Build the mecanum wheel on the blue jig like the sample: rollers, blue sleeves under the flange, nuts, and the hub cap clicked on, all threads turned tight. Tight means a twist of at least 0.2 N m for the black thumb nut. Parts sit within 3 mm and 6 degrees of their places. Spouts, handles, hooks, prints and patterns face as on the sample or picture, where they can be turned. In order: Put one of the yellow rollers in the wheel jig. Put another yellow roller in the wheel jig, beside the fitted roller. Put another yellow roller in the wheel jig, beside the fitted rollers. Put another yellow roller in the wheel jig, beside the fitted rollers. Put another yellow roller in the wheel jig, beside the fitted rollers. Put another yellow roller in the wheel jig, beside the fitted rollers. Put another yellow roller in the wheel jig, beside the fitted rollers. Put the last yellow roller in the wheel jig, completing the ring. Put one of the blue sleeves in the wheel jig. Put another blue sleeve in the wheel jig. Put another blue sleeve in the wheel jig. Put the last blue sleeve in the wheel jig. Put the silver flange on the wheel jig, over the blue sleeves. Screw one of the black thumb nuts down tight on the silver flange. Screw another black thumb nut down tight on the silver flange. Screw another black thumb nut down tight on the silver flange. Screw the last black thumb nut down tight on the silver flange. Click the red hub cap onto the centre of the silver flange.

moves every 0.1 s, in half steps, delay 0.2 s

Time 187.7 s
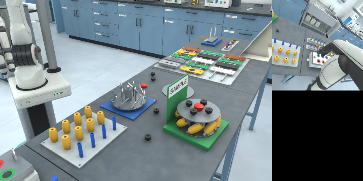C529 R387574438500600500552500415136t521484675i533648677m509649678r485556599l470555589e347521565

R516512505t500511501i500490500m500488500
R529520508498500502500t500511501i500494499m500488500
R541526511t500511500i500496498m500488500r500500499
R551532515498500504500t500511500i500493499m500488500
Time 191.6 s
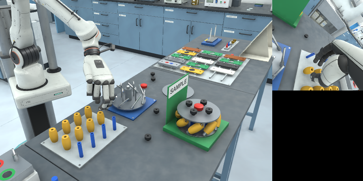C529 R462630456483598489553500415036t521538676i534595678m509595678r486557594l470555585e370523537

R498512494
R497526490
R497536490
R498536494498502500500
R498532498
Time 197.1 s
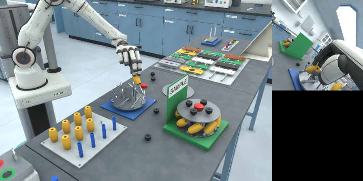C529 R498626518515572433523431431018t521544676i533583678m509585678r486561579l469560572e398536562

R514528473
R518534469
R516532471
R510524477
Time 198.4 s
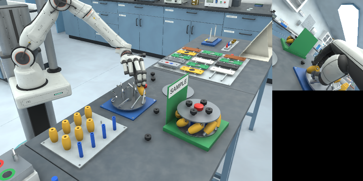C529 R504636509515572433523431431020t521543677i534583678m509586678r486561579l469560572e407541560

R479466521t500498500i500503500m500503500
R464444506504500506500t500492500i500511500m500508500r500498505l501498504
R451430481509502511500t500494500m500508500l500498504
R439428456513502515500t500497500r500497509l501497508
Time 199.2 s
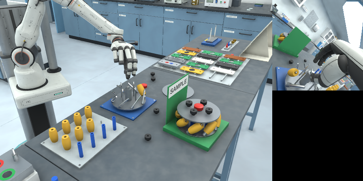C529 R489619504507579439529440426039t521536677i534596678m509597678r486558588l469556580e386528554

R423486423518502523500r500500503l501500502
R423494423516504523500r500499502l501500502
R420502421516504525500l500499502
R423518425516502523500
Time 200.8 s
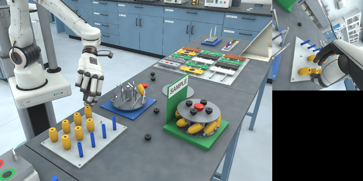C529 R447631466468589468544484411039t521536677i534597678m509597678r486557593l470556584e366522543

R496538500
R496534500
R498524500
R498514500
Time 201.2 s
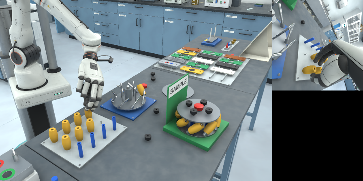C529 R446639466468589468544484411039t521536677i534597678m509597678r486557593l470556584e370522542

hold
hold
hold
Rt500506500i500494500m500494500
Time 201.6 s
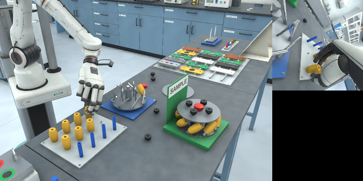C529 R446642466468589468544484411039t521536677i534597678m509597678r486557593l470556584e372523541

hold
Rt500505500i500494500m500494500
Rt500505500i500494500m500494500
Ri500494500m500494500
Rt500501499i500498499m500498499
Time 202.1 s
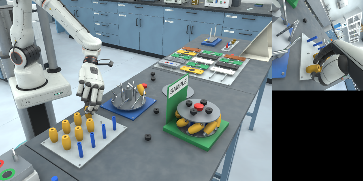C529 R446642466468589468544484411028t521541677i534591678m509591678r486557593l470556584e372523541

Rt500506498i499498499m500498498r500500499l500500499
Rt501511497i499496499m500496498r500500496l500500496
Rt501514497i499494499m499494498r500500496l501501496
Ri499494498r500500496l501501496
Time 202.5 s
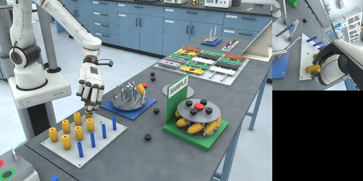C529 R446642466468589468544484411024t521542677i534587678m509588678r486557593l470556584e372523541

R498486500t501513497i499493498m500493498r500500496l501501497
R498466500r500501496l501501497
R500446506500500498500r500501496l500501497
R503432514500500494500r500501496l500501497
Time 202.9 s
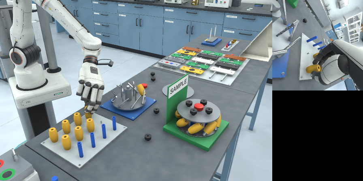C529 R446641466468589468544484411022t522544677i534587678m509587678r486557588l470557579e371523541

R512426531497500488500
R522428553497498478500r499501497l500501497
R529438568496496472500
R531450576496496468500r499502498
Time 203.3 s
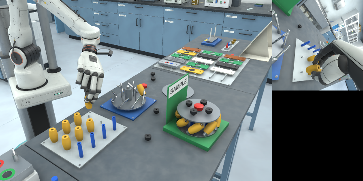C529 R448628469472590467543481412022t522544677i534587678m509587678r486558583l470558575e362521545

R533464580496498466500
R536476582494496466500
R536484582494496466500r500502499
R536490582496496466500
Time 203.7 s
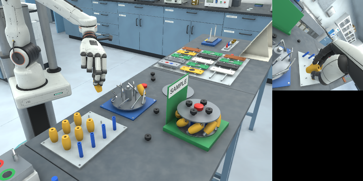C529 R457617485495593463539467414022t522544677i534587678m509587678r485560580l469559573e351520549

R536500582496496466500
R538512582496496466500
R537528576496496466500
R535544568498496470500
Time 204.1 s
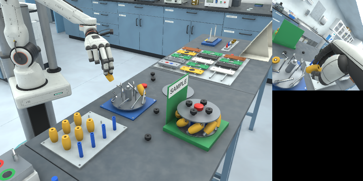C529 R466614503520588457532453417022t522544677i534587678m509587678r486561580l469559573e350520549

R533550548499496478500
R529540520
R520526501502498498500
R508510497
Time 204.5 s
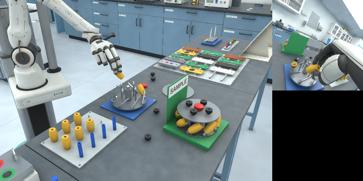C529 R475621517539580455522444420022t522544677i534587678m509587678r486561580l469559573e363521552

hold
hold
hold
R504506498498502498500
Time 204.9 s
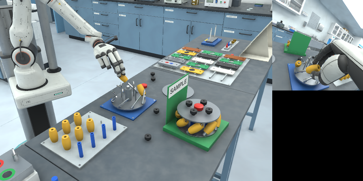C529 R478625517540580456522444420022t522544677i534587678m509587678r486561580l469559573e367522553

R510514495496504496500
R512516495
R512514495
R516514495
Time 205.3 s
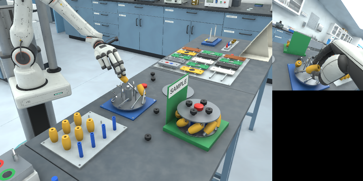C529 R479626517540579454521443420022t522544677i534587678m509587678r486561580l469559573e371523554

R522520495
R528528492
R532532492
R528530494
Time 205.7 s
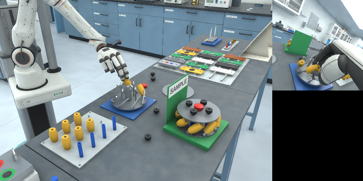C529 R483630516541579454520443421022t522544677i534587678m509587678r486561580l469559573e377524555

R520520495
R508508497
hold
R498498500
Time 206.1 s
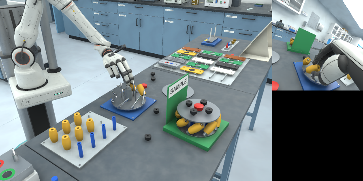C529 R490637514540579454520443421022t522544677i534587678m509587678r486561580l469559573e386528556

hold
Rt501510498i499496499m499495498
Rt500503499i500499499m500498499
Rt500499500i500501500m500501500
Rt500499500i500501500m500501500
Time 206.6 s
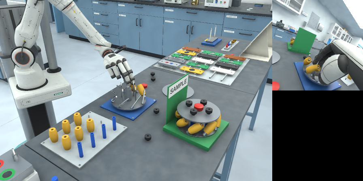C529 R490637514541579454520443421022t522544677i534587678m509587678r486561580l469559573e386528556

Rt500499500i500502500m500502500
Rt500498500i500503500m500502500
Rt500495500i500507500m500506500r500499502l500499502
Ri500507500m500506500r500500505l500498505
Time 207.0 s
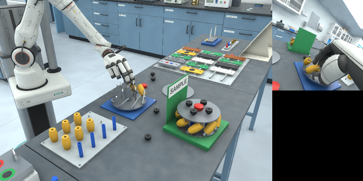C529 R490637514541579454520443421026t521541677i534588678m509589679r486561580l469559573e386528556

R496498498i500504500r500497508
Rr500499506l502496505
R498498500l502497505
Rr500500503
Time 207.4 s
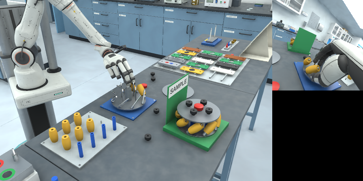C529 R490637514541579454520443421037t521537677i534596678m509596679r486560585l469557577e386528556

R496496500r500500503
R482482503r500500503l500501502
R466466504500502500500t500501500r500499502
R454454499502506498500r500499502
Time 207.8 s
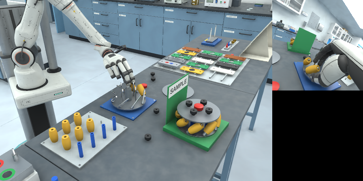C529 R490637515541579454520443421038t521537677i534596678m509596679r486559590l470554582e386528556

R447450488504512496500l500501501
R450456467508522493500r500499501
R457466451511530491500
R462474444513534491500
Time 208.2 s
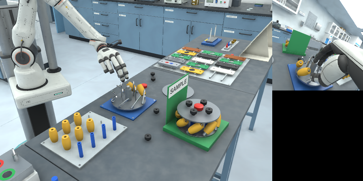C529 R481628514540578453516443419037t521537677i534596678m509596679r486558593l470555584e374524554

R462476442513536489500
R462482444513536489500
R460488445513536489500
R460490445511534489500
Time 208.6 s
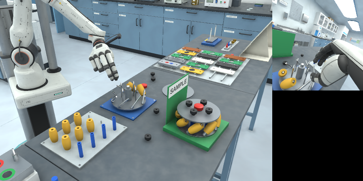C529 R472622503535580452492451413037t521537677i534596678m509596679r486557594l470556584e368522552

R460492443511536489500
R462492442513536489500
R462494444513534491500
R460496445511534491500
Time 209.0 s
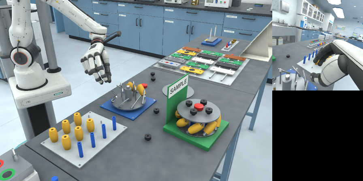C529 R463620491529582451465462414037t521537677i534596678m509596679r486557594l470556584e367522549

R460498445511534489500
R460498443511534489500
R460498443511534489500
R460500445513534489500
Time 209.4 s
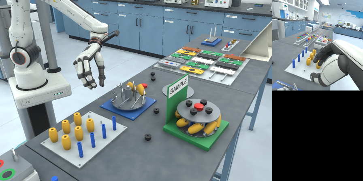C529 R454619479524585453441474423037t521537677i534596678m509596679r486557594l470556584e367522547

R460504445513534489500
R460510445511534491500
R460516445511534491500
R460522445511534491500
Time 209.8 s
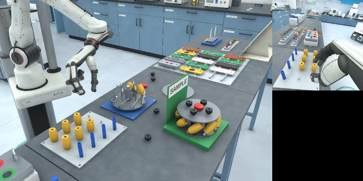C529 R446620467520588457422488439037t521537677i534596678m509596679r486557594l470556584e368522544

R465524450511530491500
R476532470508520493500
R489534487
R496524498
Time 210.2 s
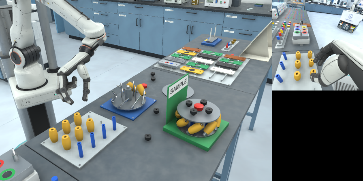C529 R437625455516591461409499460037t521538677i534596678m509596679r486557594l470556584e372523538

hold
hold
hold
R496514500
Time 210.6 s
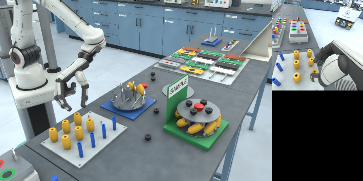C529 R436630454516591461407500463037t521538677i534596678m509596679r486557594l470556584e374524537

R494528500
R494538500
R496536500
R496532500
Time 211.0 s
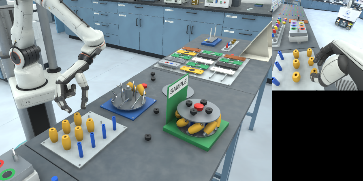C529 R436633454516591461407500463037t521538677i534596678m509596679r486557594l470556584e375525536

R498526500
R498514500
hold
hold
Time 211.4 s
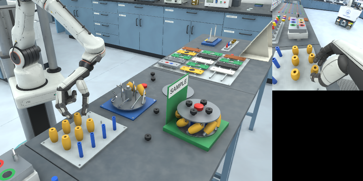C529 R436641454516591461407500463037t521538677i534596678m509596679r486557594l470556584e379526534

Rt500504500i500497500m500496500
Rt500506500i500494500m500494500
Rt500506500m500494500
Rt500505500i500494500m500493500
Rt500505500i500494500m500494500
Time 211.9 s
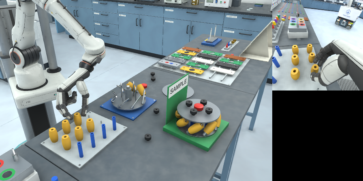C529 R436641454516591461407500463030t521541677i534593678m509592679r486557594l470556584e379526534

Rt500501500i500494500m500499499
Rt500505498i499498499m500497498
Rt501510497i499497498m500496498r500500497l500500498
R498494500t501511497m500495498r500500496l501501496
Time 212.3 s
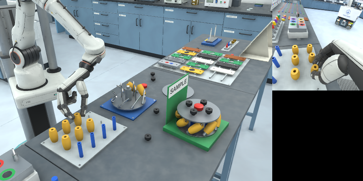C529 R436641454516591461407500463022t521544678i535587679m509587679r486557594l470556584e379526534

R498474500i499496499r500500496
R498452502500502498500i499495499r500500496l501501496
R505438516506506494500r500500496l501501497
R514436531513510489500m499495498r500501496l500501497
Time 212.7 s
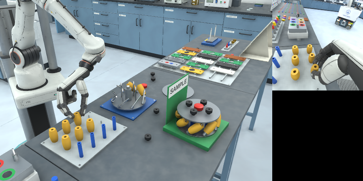C529 R436639454516591461407500463020t521545677i534588678m509587678r486557590l470556581e378526535

R523446547519514485500t501511497i499494498m499494498r500501496l500501497
R530462556523516480500t501512497r500501496l500501497
R532474562525518478500t501513497m500494498r499501496l500501497
R532480562527520478500r499501497l500501497
